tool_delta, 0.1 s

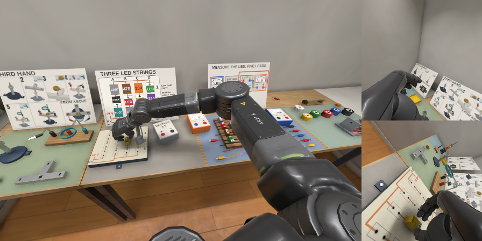R -243 495 395, -8 95 30, -98 -2 -19, 20, tips 13 30 124, 21 65 125, 5 65 125, -10 43 56, -22 41 51. L -508 118 128, -13 60 79, 93 35 -11, 96, tips 15 12 123, 21 -106 124, 4 -106 125, -13 -107 122, -28 -104 102. Base. Head -25 40. Camera 558, 2 69 73, 100 -3 0

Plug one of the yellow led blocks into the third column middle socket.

R493482474500500500507t502496500i502503500m501503500r500499504l500499504 L500500500 B500500500 E501500
